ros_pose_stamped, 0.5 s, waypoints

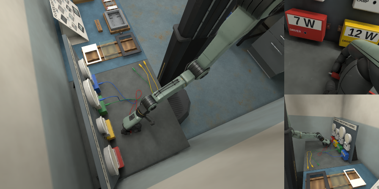R 322 -482 1, 43 -1 -90, -2 -100 0, 12, tips 22 34 128, 23 78 130, 8 52 89, -13 48 80. Base. Camera 430 -509 946, -35 15 -92, 24 97 7
pose: {position: {x: 0.3219, y: -0.4820, z: 0.0011}, orientation: {x: 0.976, y: -0.009, z: 0.218, w: 0.001}}
gripper: {position: 0.0125}
thumb: {thumb_x: 0.0224, thumb_y: 0.0339, thumb_z: 0.1282}
index: {index_x: 0.0233, index_y: 0.0785, index_z: 0.1304}
middle: {middle_x: 0.0079, middle_y: 0.0525, middle_z: 0.0892}
ring: {ring_x: -0.0134, ring_y: 0.0484, ring_z: 0.0795}
base: {forward: 0.0000, left: 0.0000, turn_left: 0.000}

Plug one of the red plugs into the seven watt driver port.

pose: {position: {x: 0.3225, y: -0.4615, z: 0.0000}, orientation: {x: 0.976, y: 0.000, z: 0.220, w: -0.002}}
gripper: {position: 0.0129}
thumb: {thumb_x: 0.0225, thumb_y: 0.0338, thumb_z: 0.1283}
index: {index_x: 0.0240, index_y: 0.0785, index_z: 0.1302}
middle: {middle_x: 0.0079, middle_y: 0.0527, middle_z: 0.0891}
ring: {ring_x: -0.0134, ring_y: 0.0484, ring_z: 0.0796}
base: {forward: 0.0001, left: 0.0000, turn_left: 0.000}
